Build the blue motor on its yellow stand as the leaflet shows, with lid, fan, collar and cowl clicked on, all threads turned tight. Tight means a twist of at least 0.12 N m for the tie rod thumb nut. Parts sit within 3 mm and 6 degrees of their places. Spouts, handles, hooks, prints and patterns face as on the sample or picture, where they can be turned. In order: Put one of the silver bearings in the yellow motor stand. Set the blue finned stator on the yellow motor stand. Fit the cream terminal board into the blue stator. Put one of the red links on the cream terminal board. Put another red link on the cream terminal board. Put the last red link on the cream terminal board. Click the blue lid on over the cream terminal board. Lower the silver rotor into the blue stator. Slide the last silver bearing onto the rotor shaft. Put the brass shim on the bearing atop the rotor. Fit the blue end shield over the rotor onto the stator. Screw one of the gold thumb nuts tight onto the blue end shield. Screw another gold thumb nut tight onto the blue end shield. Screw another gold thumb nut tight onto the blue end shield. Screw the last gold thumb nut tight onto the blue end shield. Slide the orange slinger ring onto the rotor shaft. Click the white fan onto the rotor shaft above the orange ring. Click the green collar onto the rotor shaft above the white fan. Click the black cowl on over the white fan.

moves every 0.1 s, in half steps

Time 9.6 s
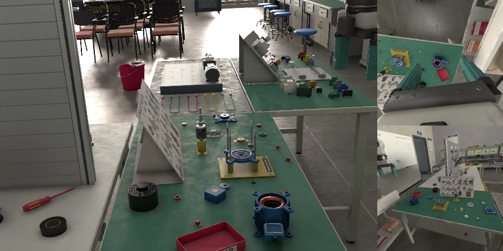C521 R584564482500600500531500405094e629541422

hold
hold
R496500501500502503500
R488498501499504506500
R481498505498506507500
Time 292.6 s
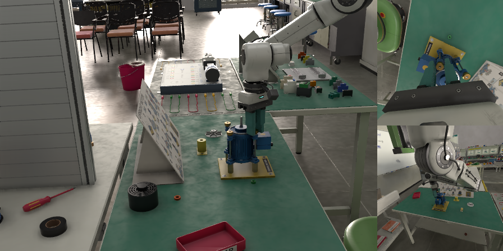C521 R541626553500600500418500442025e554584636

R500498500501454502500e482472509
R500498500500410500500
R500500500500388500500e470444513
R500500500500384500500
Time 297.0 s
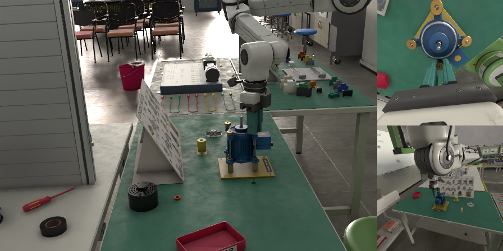C521 R540626554500600501568500573018e536540636

R503500495498618499500
R503500495498618501500
R502500493498618501500e513550509
R500500494498618499500
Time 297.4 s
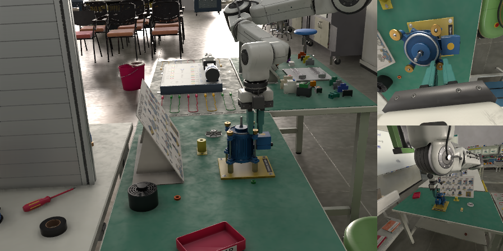C521 R541626554500600501600500499018e539549638

R500500494498618499500
R498500494498620501500e516552506
R498500494498620501500
R498500494498618501500
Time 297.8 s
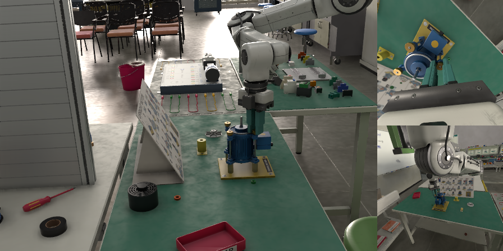C521 R541626554501600501566500425018e542559639

R496500495498618501500e521552500
R496500495498618501500
R496500495499620502500
R497500497499620502500e527558494
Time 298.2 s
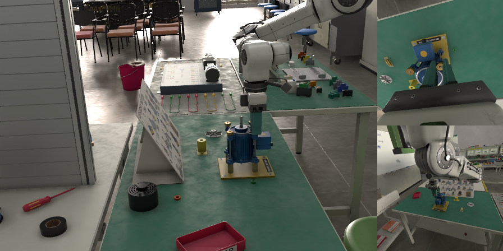C521 R541626554501600501488501401018e547570639

R495500497499618502500
R496500499498618501500e530556489
R496500499499612502500
R496500499501574502500
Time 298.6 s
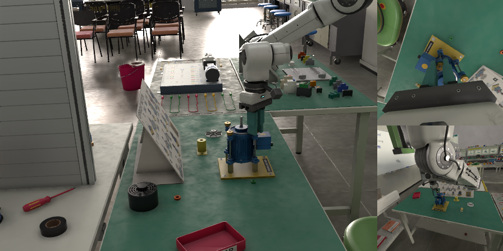C521 R541626553500600500422500438018e553582637

hold
hold
hold
R498500501500502500510
R498500501500502500507
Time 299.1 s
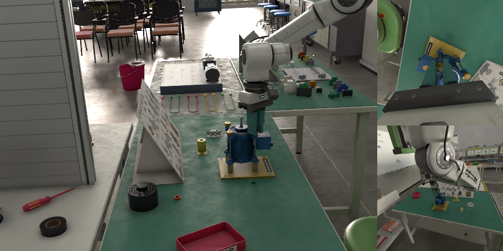C521 R541626553501600500418500443018e554584636

hold
hold
hold
hold
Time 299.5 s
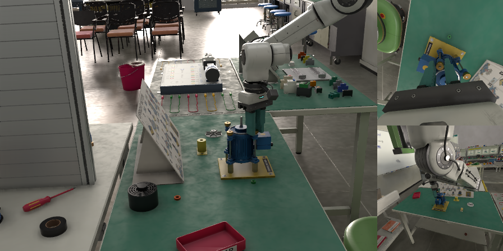C521 R541626553500600500418500443025e554584636

R500498500500474500500
R500498500498430501500e479460512
R500498500498398501500
R500500500501386502500
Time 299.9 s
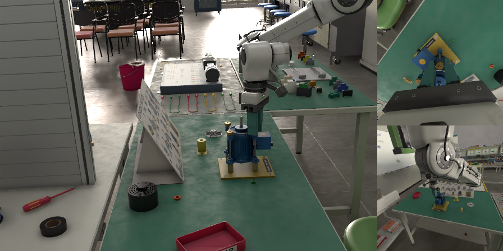C521 R541626553500600500457500410025e550578638

R500500500500384500500e471440506
R500500500500382500500
R500500500500382500500
R502500499500382500500e477448500
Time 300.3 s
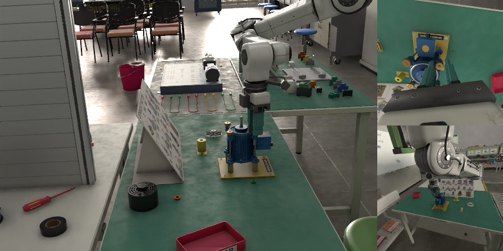C521 R541626553500600500539500408025e545566639

R500500500500384500500
R498500499500384500500e479444498
R498500499500384500500
R498500501500382500500
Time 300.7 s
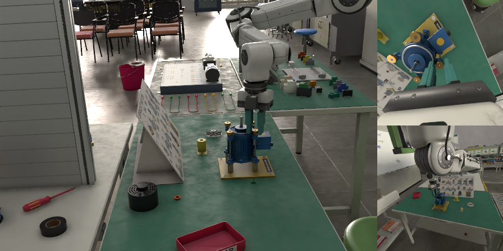C521 R541626553500600500590500457025e540555639

R500500500500382500500
R499500498500384500500e485452492
R501500498500384500500
R502498499500384500500e487452485
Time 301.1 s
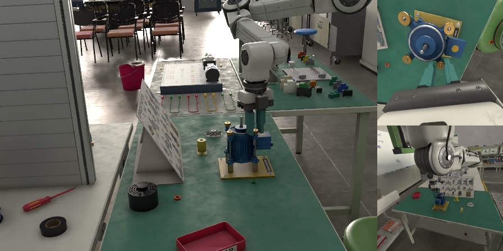C521 R541626553500600500588500547025e537546637

R502498499500382500500
R500498500500382500500
R500500500500384500500e491456482
R500498500500384500500
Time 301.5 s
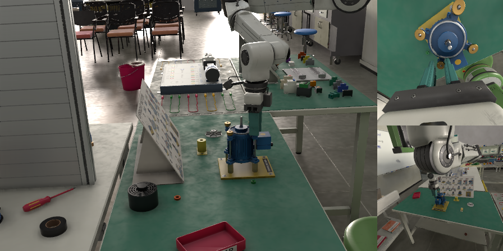C521 R541625553500600500524500597025e535536634

R500500500500382500500
R500500500500382500500
R500498500500384500500e494454479
R500500500500384500500
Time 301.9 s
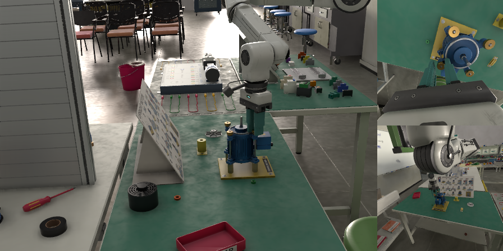C521 R541626553500600500453500588025e534527630

R501500502500384500500
R500500500500382500500
R500498500500408500500e498468480
R500500500500452500500
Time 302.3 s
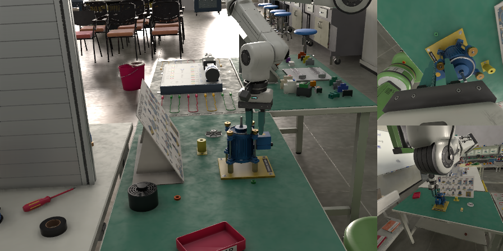C521 R541626553500600500403500526025e533520625

hold
R500500500
R500498500500502500487
hold
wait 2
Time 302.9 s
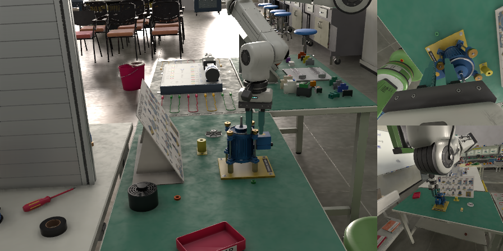C521 R541626554500600500403500524025e533519625

hold
hold
hold
hold
R500500500500524500500
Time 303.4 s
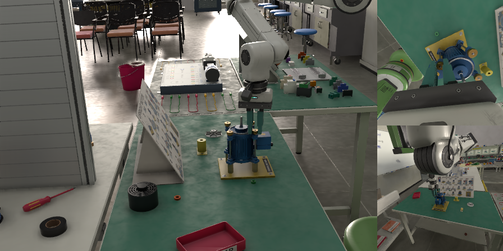C521 R541626554500600500403500524018e533519625

R500500500500568500500
R502500499500602500500
R502500499500616500500e503538524
R502500499500618500500
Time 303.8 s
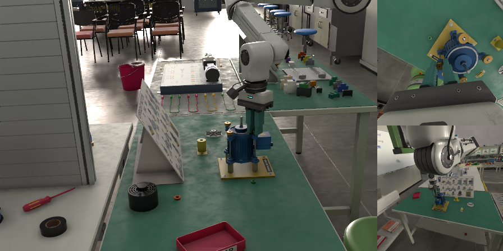C521 R540626554500600501435500576018e534526629

R502500499498616501500
R504500499498616501500e506538519
R503500497499616498500
R503500497499616498500
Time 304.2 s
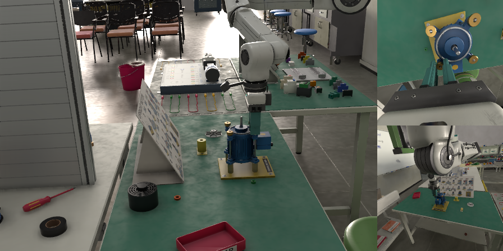C521 R540626554500600501513499599018e535533633

R503500497498618499500
R503500495498618499500e509542518
R503500495498616501500
R503500495498616501500
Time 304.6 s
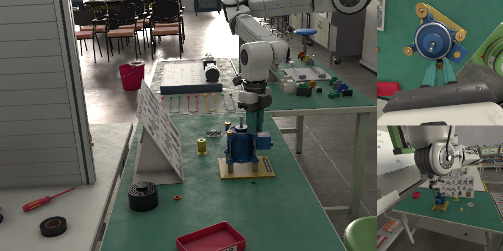C521 R540626554500600501583499556018e537542636

R503500495498616501500
R500500494498616501500e515552508
R500500494498616501500
R500500494498618501500e516550506
